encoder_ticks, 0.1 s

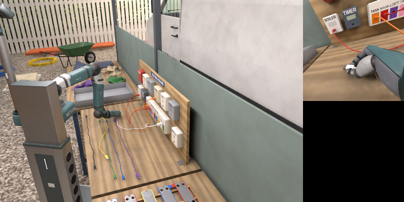R joints 30 73 115 -73 69, 537 -236 14, 82 17 -54, 20 -98 0, 2, tips 16 34 124, 16 59 125, 7 44 70. Torso joints 707. Base. Camera -1257 -964 964, 89 21 -40, 21 -98 -4
2393,2883,3359,1220,2830,2,16,34,124,16,59,125,7,44,70,707,0,0,2048

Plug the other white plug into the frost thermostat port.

2397,2846,3392,1224,2829,0,17,47,120,18,46,121,7,44,67,707,0,0,2048
